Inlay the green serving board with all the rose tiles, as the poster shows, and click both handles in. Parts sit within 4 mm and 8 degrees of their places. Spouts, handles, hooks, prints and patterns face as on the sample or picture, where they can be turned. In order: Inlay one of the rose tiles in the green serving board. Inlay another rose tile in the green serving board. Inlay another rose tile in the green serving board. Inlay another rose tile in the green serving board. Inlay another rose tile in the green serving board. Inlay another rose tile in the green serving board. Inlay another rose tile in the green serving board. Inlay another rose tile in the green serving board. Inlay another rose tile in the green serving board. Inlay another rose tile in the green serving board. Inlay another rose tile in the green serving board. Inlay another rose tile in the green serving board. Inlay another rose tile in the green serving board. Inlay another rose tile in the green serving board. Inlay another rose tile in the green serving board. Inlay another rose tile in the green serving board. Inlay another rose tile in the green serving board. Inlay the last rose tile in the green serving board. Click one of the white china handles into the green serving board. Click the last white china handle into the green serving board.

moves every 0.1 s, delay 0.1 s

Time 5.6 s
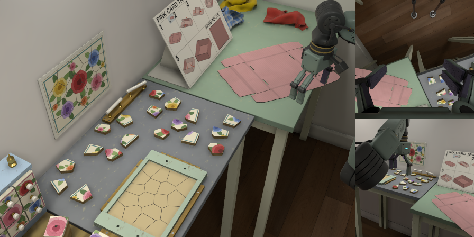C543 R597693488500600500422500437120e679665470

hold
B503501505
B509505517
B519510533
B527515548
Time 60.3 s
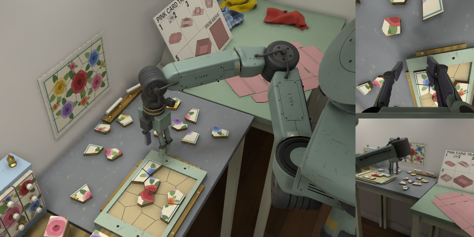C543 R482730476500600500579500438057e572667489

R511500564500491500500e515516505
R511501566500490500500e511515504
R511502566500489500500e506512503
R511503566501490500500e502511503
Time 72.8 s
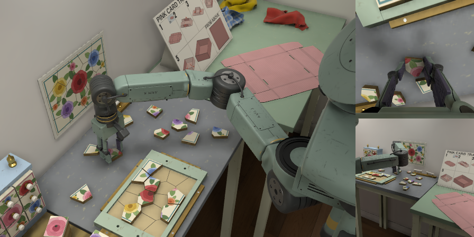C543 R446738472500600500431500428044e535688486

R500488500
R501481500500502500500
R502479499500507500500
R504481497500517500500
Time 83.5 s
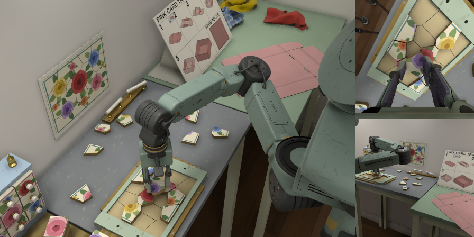C543 R483728428500600500405500470039e547681489

R494504470500456500500e471503491
R496505479500460500500e483494493
R497504486500465500500e488497495
R499503493499477500500e494503498
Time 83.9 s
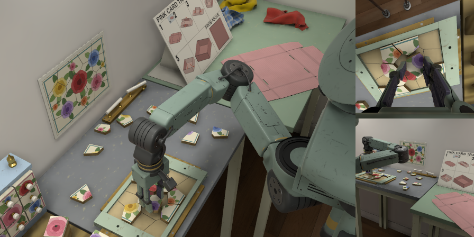C543 R481730418500600501437501422039e538681486

R499502497499488500500
R500501499
R500500499500499500500
hold
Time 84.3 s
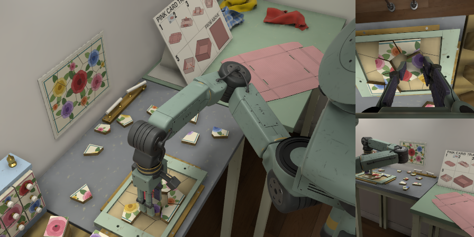C543 R480731417500600500446500416039e537682486

R500500500
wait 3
R500501500
R500503500
R500505500
R500506500
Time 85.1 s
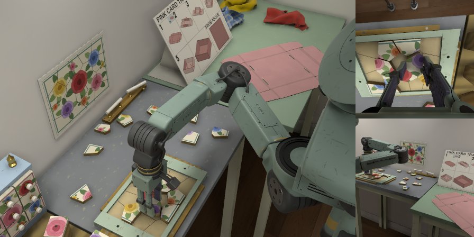C543 R480731417500600500446500416039e537683486

R500506500
R500507500
R500507500
R500505500
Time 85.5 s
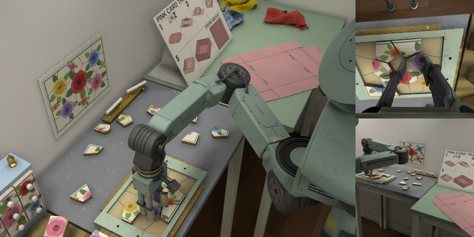C543 R480734417500600500446500416039e537684487

R500502500
hold
hold
R500500500500500500515
hold
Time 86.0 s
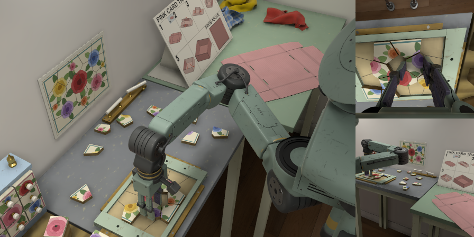C543 R480735417500600500446500416039e537684487

hold
hold
hold
hold
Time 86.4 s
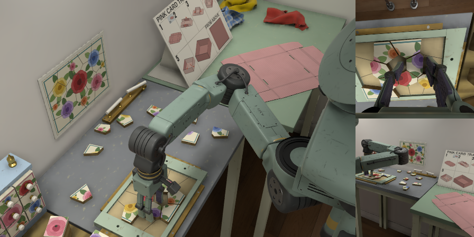C543 R480735417500600500446500416054e537684487

R500498500
R500495500
R498490502
R496488504500501500500
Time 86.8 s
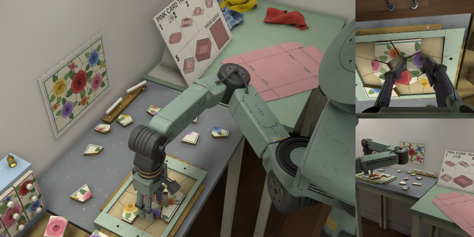C543 R480733417500600500446500416054e537683487

R489489512500505500500
R480493523500509500500
R470497535500516500500
R462499544501524500500
